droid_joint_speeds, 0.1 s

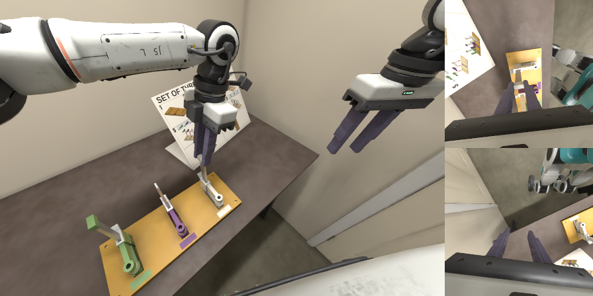R joints 108 80 -82 119 -74 110 -129, 339 -370 1068, 0 0 -100, 15 99 0, 50. L joints 108 -3 -98 72 -68 100 10, 426 -25 1021, -10 20 -98, -89 -45 0, 26. Torso joints 366. Base. Camera 149 -18 1337, 68 -15 -72, -22 -97 0

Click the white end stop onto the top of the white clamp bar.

[0.00, 0.00, 0.00, 0.00, 0.00, 0.00, 0.00, 0.61, 0.01, -0.01, 0.00, 0.02, 0.00, -0.01, 0.02, 0.67, 0.000, 0.000, 0.000, 0.00]
